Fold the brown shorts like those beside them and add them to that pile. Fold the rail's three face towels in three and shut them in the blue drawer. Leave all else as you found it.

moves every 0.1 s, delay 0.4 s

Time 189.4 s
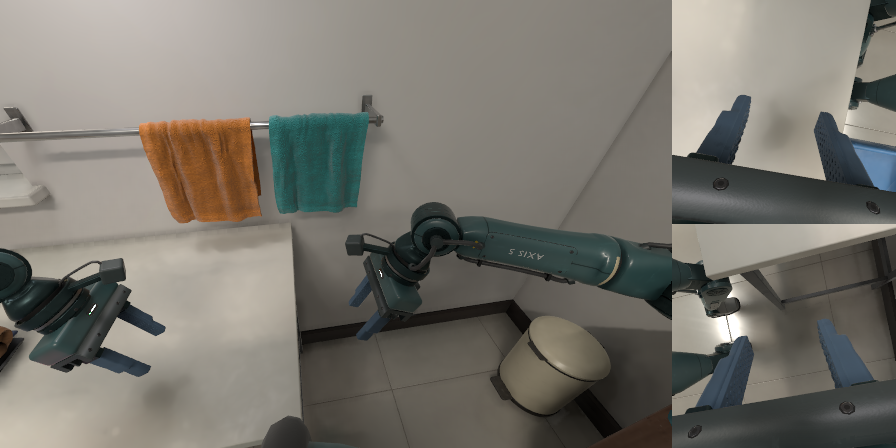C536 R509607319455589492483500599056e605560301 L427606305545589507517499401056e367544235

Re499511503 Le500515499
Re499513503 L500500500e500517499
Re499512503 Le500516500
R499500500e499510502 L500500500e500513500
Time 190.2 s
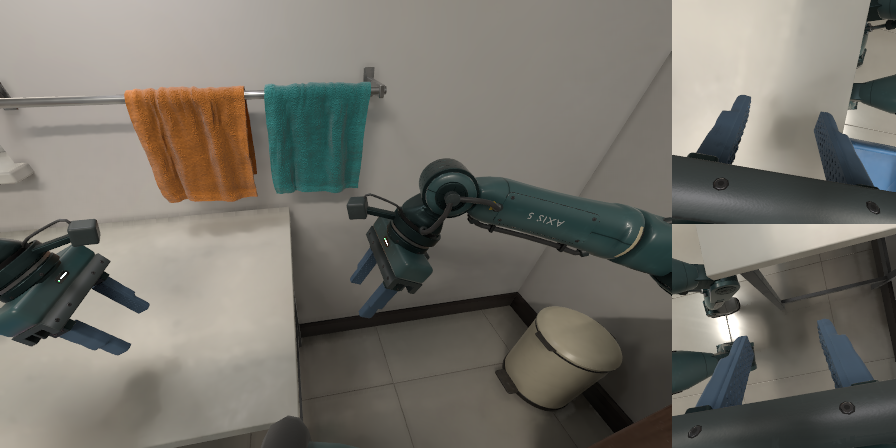C536 R508590319455589492484500599056e605554303 L427589305545589507517499401056e366541234

hold
hold
hold
R493498507501502503500 L493499507502497498500
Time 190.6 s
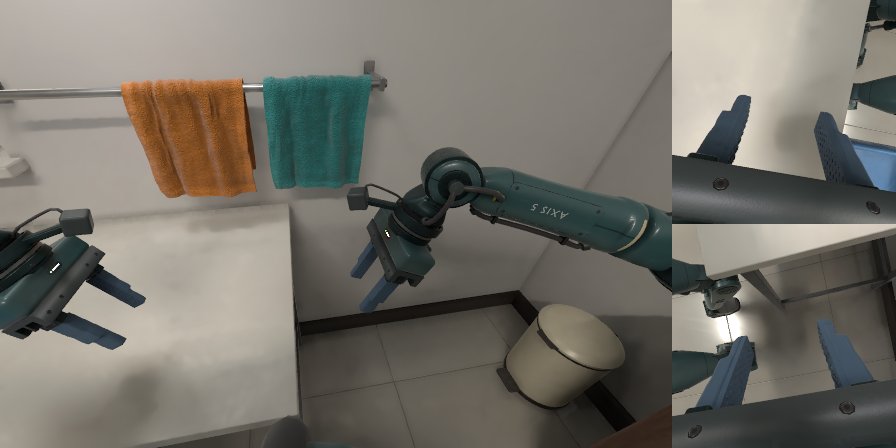C536 R509588319455589492484500599056e605553303 L427587305545589507517499401056e366540234

R486496515501505506500 L486497515503495495500
R478494523502508509500 L479495523505492492500
R474492529503510511500 L475494528506490491500
R472492532503511512500 L473494531506489490500
R471493533503511512500 L473493533507489489500
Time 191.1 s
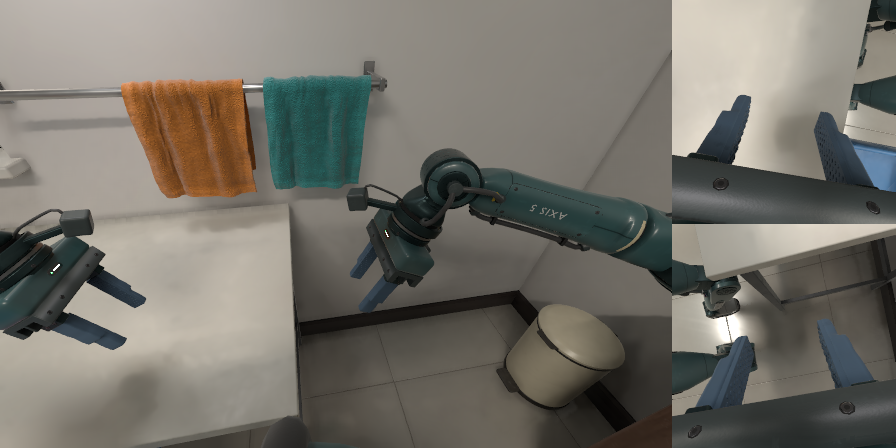C536 R508588320454588493485499599056e604554304 L426587306546588509518500402056e366541234

R471494534503511512500 L475494534507489489500
R472494534503511512500 L477495534507489490500
R472494535503511512500 L478496535507489490500
R472495535504511512500 L480496535507489490500
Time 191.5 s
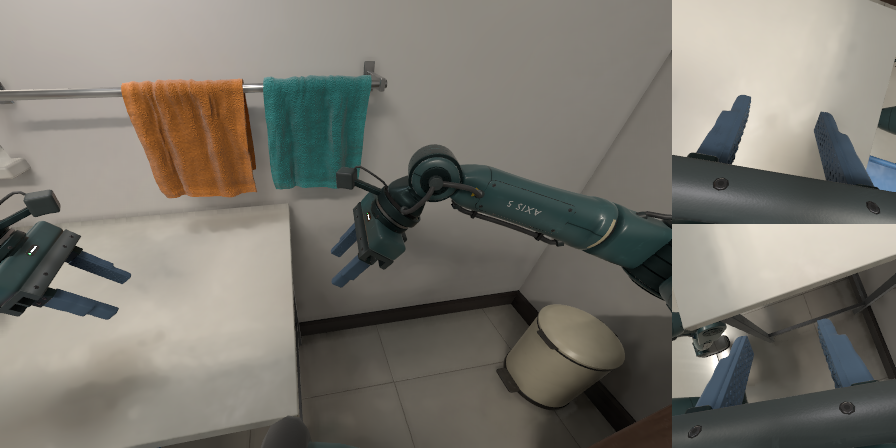C536 R496585333439579504500495600056e598557307 L415584319556579524533505406056e366542232

R472496535504511512500 L482496536507489490500
R473497534503511512500e480509507 L484496537507489490500
R473497535503511512500e479509507 L485497537506489490500
R473498536503511512500 L486498538506489490500
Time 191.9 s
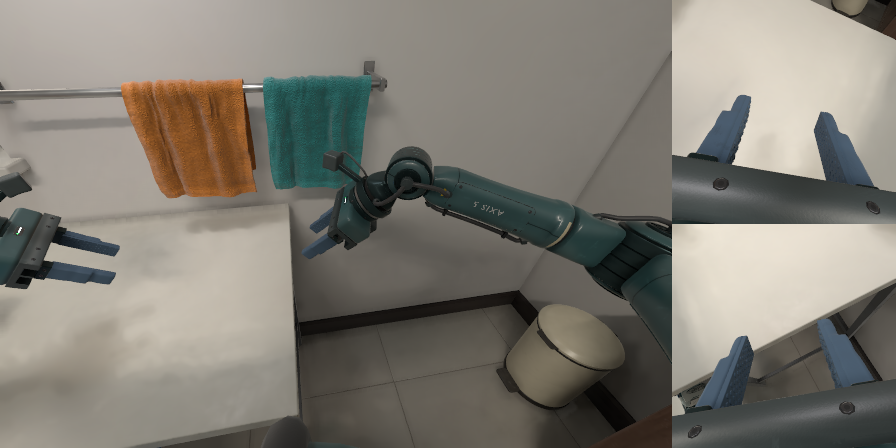C536 R485582345430569516515493599056e592560310 L406582331561569539547507412056e366543234

R473499536503510512500 L488498538506490490500
R474499536503510511500 L488499539506490491500
R474500537503510511500 L488500540507490491500
R474501536503510511500 L489500539506490491500e513521524
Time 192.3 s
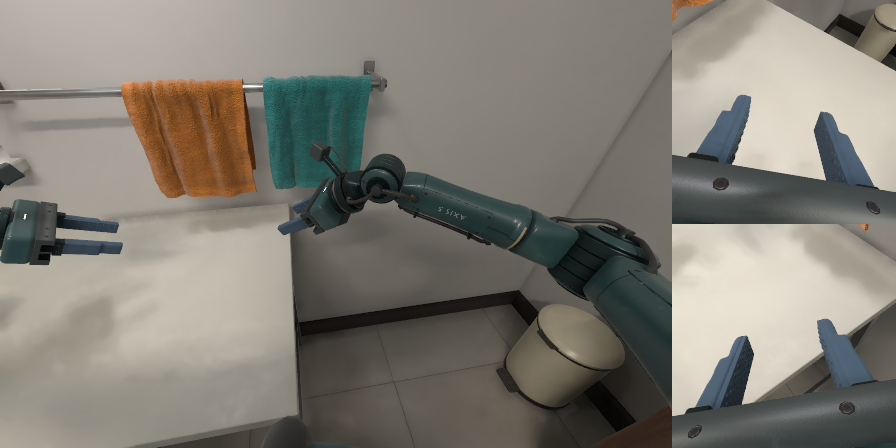C536 R471580362422554532533493594056e581565314 L398580349563553556563507423056e368547243

R477503533503510510500 L491501536505491492500e515524524
R480503529502508508500 L492502532505492493500e515520523
R485503523501506506500 L494501524504494495500e513516517
R490500516502505505500 L496500517503495496500
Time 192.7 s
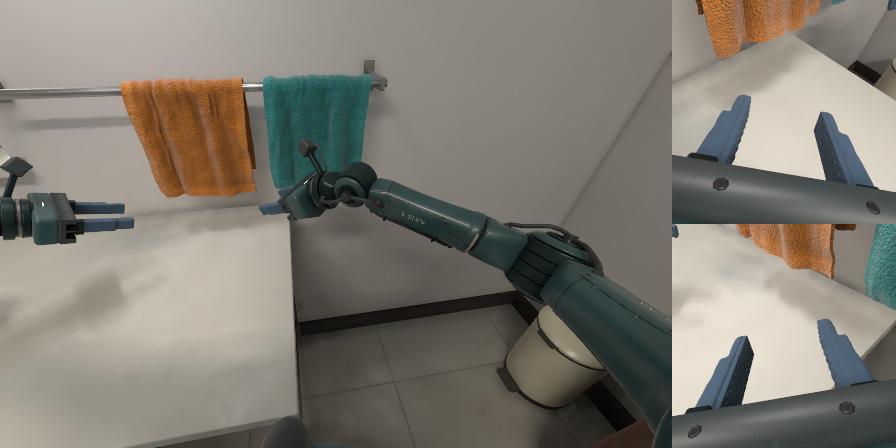C536 R461580375420541543545496589056e571569315 L393580363561541568573505432056e371551251

R495500508 L498501508
hold
hold
hold
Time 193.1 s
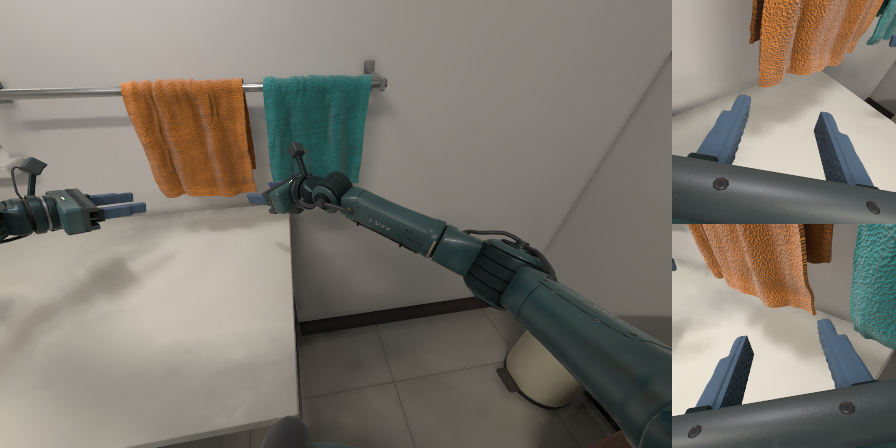C536 R452581387421530553555500583056e558572315 L390581377557529577580501441056e377559261

R497502503500500500497 L503501505
R494503507 L507503510e508506510
R490505511 L513505515
R487506513499500500500 L515507518
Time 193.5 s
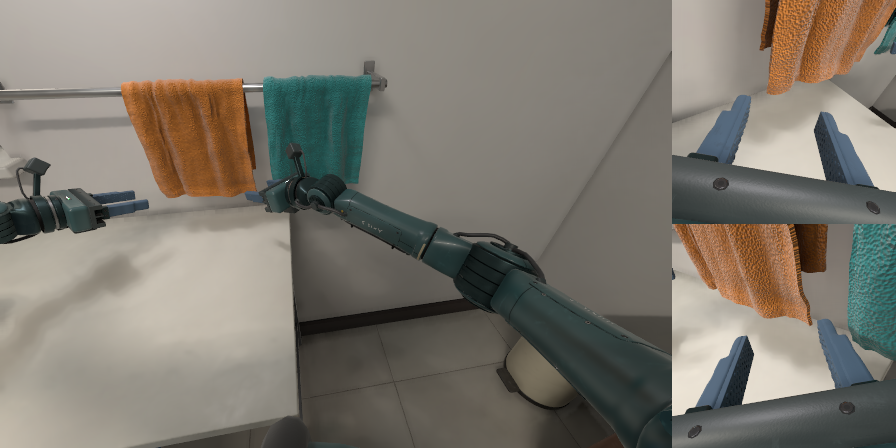C536 R451581389421527555557500582056e555573315 L389581379555527579582500443056e378561263

R486507514 L516506521
R487506514 L516507521
R488506513 L515506519
R489504511 L513505516
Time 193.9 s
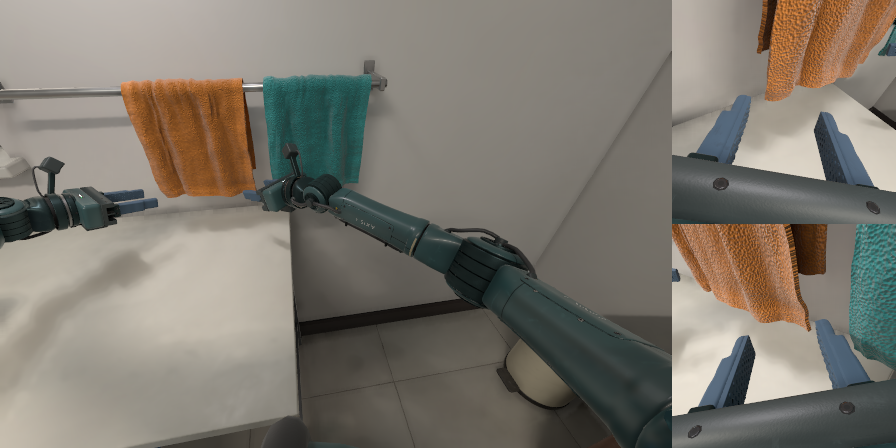C536 R448583392421527555557500582053e552571316 L393582383555528579582500442056e381563266

R492504508 L509504511
R495503505 L507503508
R497502503 L503501504
hold
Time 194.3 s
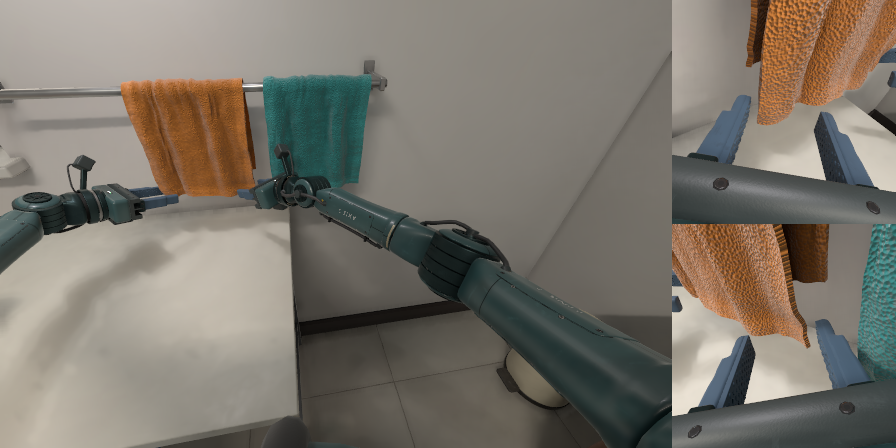C536 R442585398421528555558500582053e539567315 L400585392555528579582500442056e390563277

L499500500
hold
hold
hold
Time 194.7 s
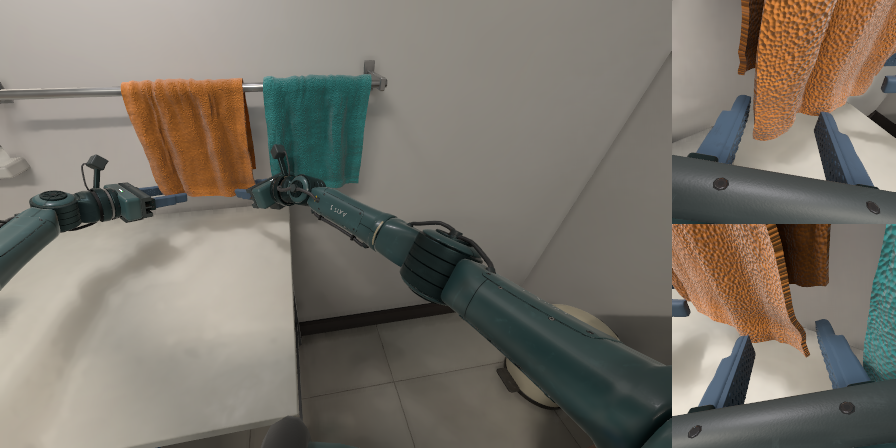C536 R440586400422528555558500582053e535566314 L402586395555528579582500442056e393563279

R501500500
hold
hold
R500501500
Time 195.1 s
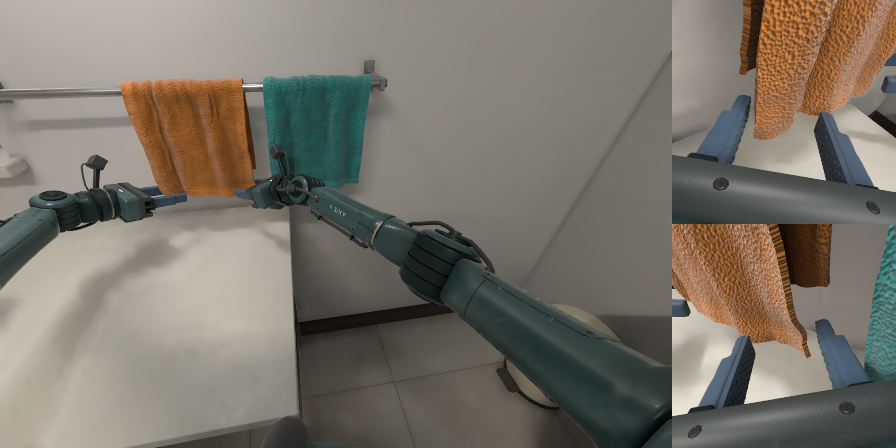C536 R440586400422528555558500582053e534566314 L401586395555528579582500443056e393563279

hold
hold
hold
hold
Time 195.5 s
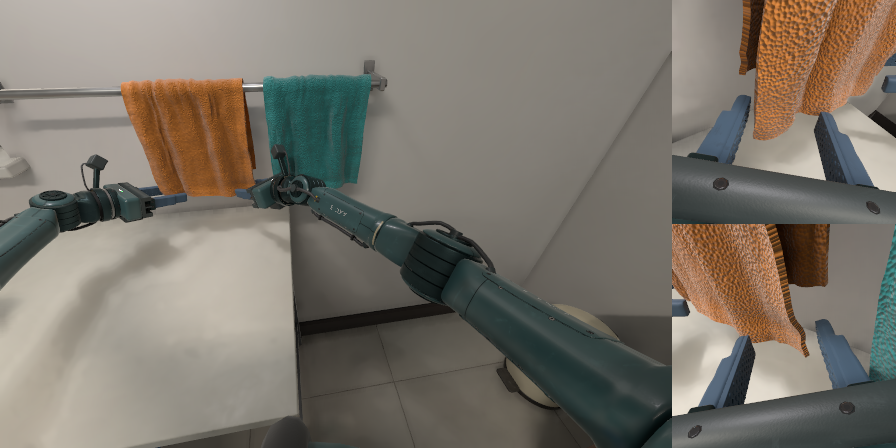C536 R441586400422528555558500582053e535566314 L401586395555528579582500443056e393563279

hold
hold
hold
hold
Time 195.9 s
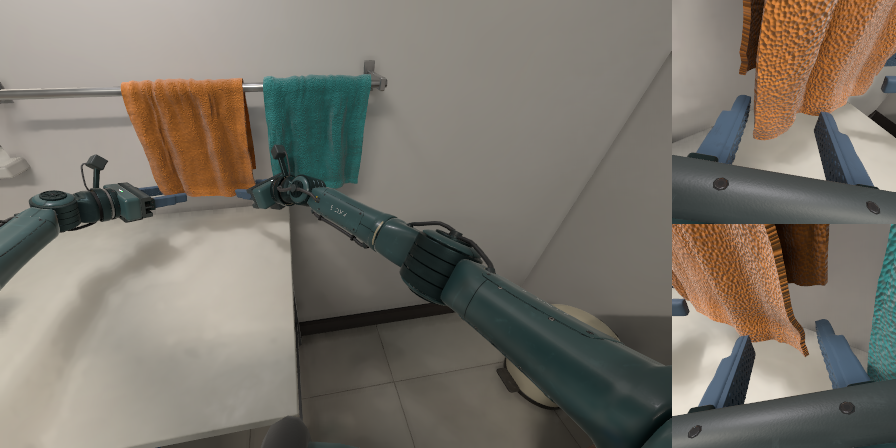C536 R441586400422528555558500582053e535566314 L401586395555528579582500443056e393563279

hold
R499500501500500500489 L500500500500500500488
R498501501500500500460 L500500500500500500460
R498501501500500500460 L500500500500500500460
R499500501500500500460 L500500500500500500460
R500500500500500500466 L500500500500500500466
hold
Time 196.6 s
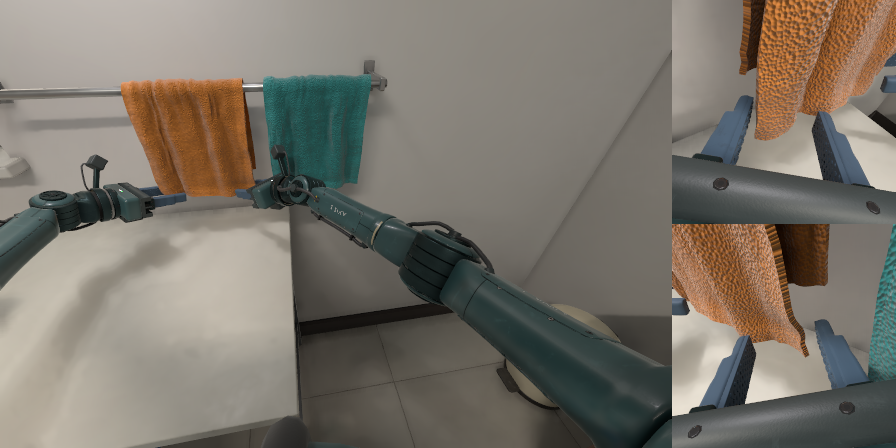C536 R440586400422528555558500582047e534566314 L401586395555528579582500443047e393563279

hold
hold
hold
hold
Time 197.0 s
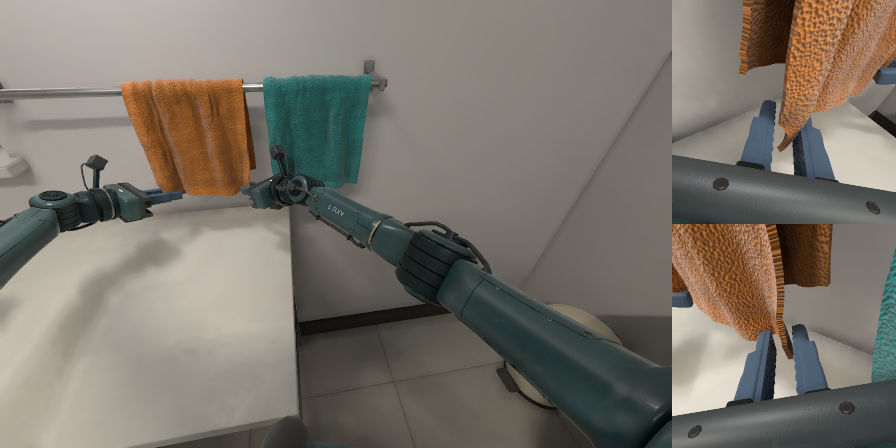C536 R440586400422528555558500582011e533566314 L401586395555528579582500443012e393563279

hold
hold
hold
hold
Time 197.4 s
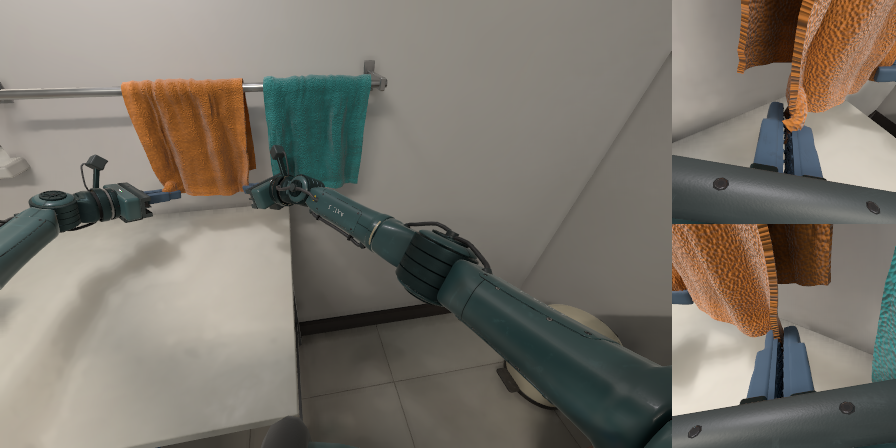C536 R440586400422528555558500582003e533566314 L401586395555528579582500443004e393563279

hold
hold
hold
L500500500500500500540
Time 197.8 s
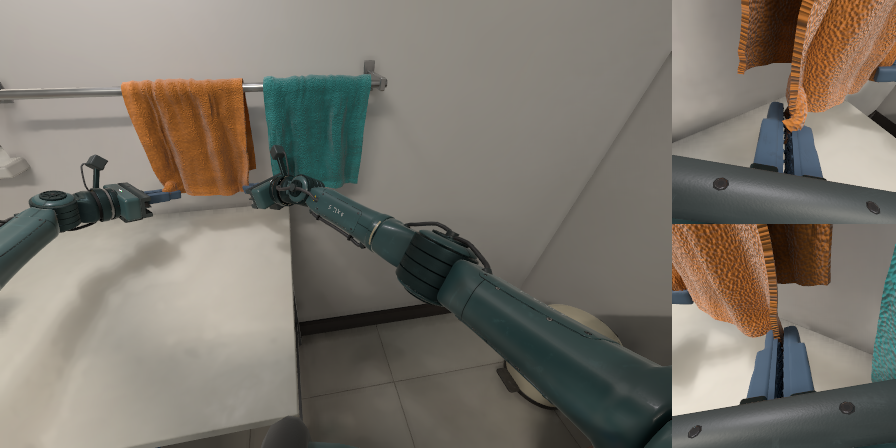C536 R440586400422528555558500582003e533566314 L401586395555528579582500443004e393563279

L500500500500500500540
L500500500500500500540
L500500500500500500536
hold
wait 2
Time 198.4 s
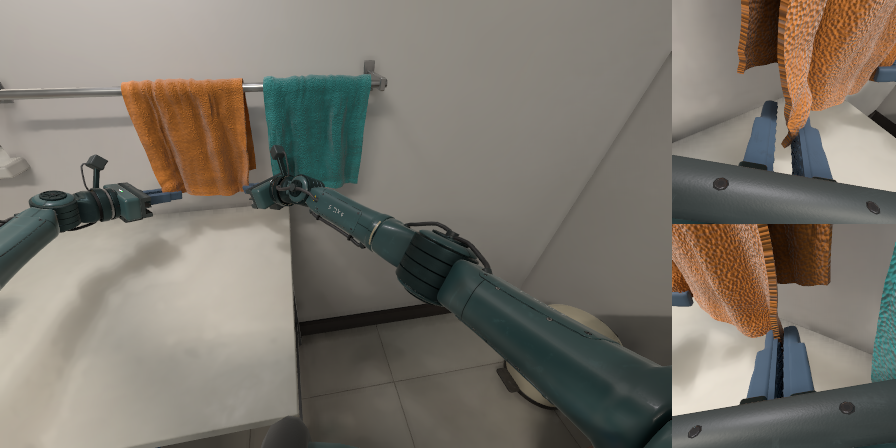C536 R440586400422528555558500582003e533566314 L401586395555528579582500443018e393563279

hold
hold
hold
hold
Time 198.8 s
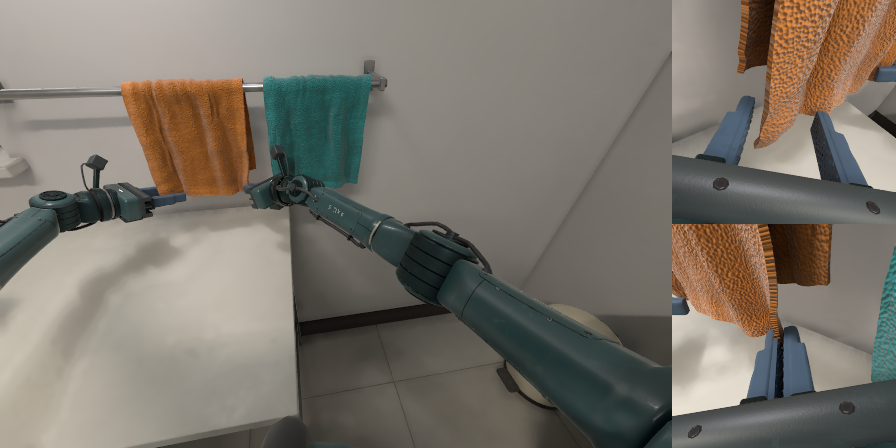C536 R440586400422528555558500582003e533566314 L401586395555528579582500443054e393563279

hold
hold
hold
hold
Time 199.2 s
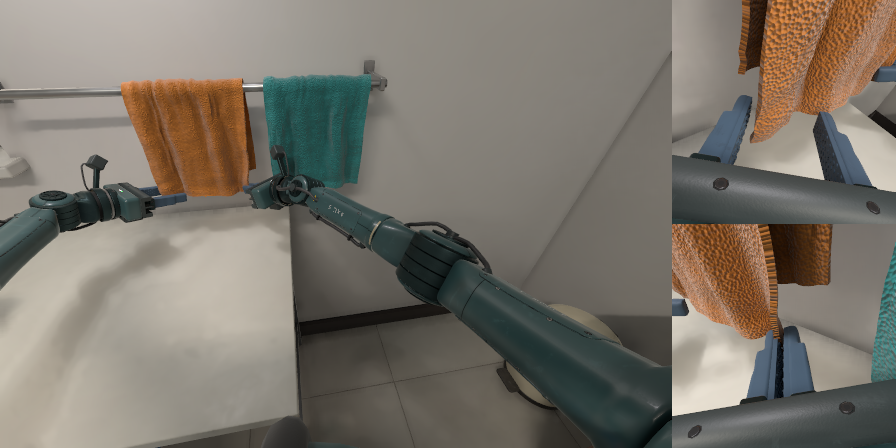C536 R440586400422528555558500582003e533566314 L401586395555528579582500443054e393563279

hold
hold
hold
L500498500
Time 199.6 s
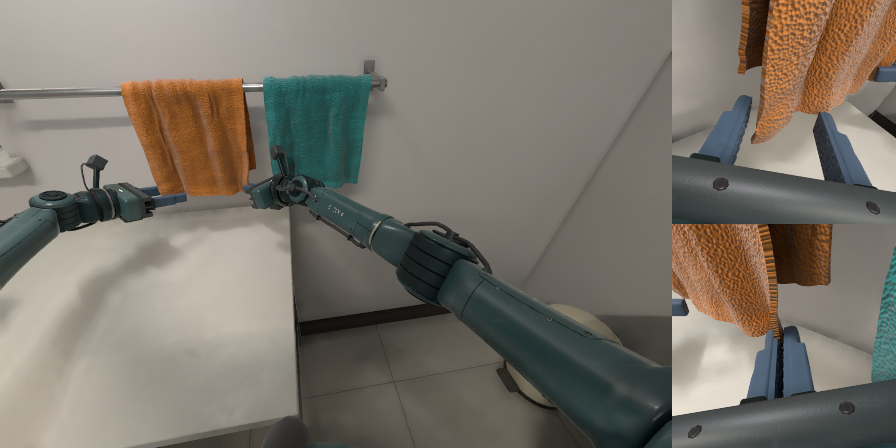C536 R440586400422528555558500582003e533566314 L401586395555528579582500443054e393563279

L500495500
L500495500
L500496500
hold
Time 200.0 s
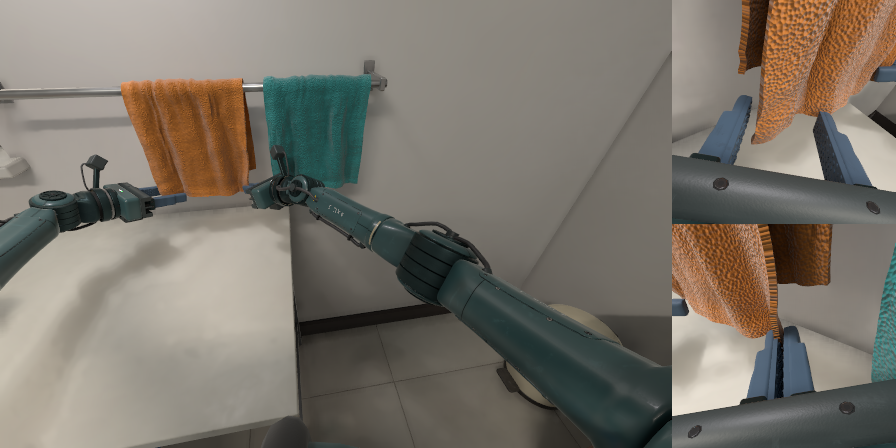C536 R440586400422528555558500582003e533566314 L401586395555528579582500443054e393563279

hold
L500500500500500500493
hold
L501500501
